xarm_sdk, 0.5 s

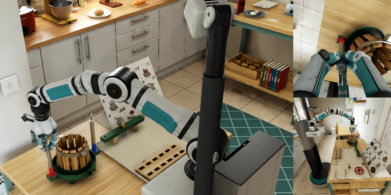R 726 227 210, 0 0 -100, -57 -82 0, 15, tips 0 -15 146, 12 -4 146, 9 10 145, -8 15 147, -12 -12 146. Base. Camera -494 864 1251, 60 -61 -52, -72 -70 0
arm.set_servo_cartesian([726.0, 227.1, 210.1, 180.0, -0.2, -34.8])
arm.set_gripper_position(80)
arm.move_thumb(0.0, -15.3, 146.4)
arm.move_index(11.9, -3.9, 145.7)
arm.move_middle(9.3, 10.2, 144.9)
arm.move_ring(-7.8, 15.4, 146.8)
arm.move_little(-12.4, -12.2, 146.4)
base.move(0.0, 0.0, 0.0)

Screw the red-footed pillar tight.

arm.set_servo_cartesian([723.5, 227.5, 210.5, 179.8, -0.2, -35.0])
arm.set_gripper_position(124)
arm.move_thumb(0.0, -19.4, 145.4)
arm.move_index(16.7, -10.1, 145.8)
arm.move_middle(15.0, 13.3, 144.7)
arm.move_ring(-7.9, 18.3, 145.4)
arm.move_little(-19.3, -1.5, 145.2)
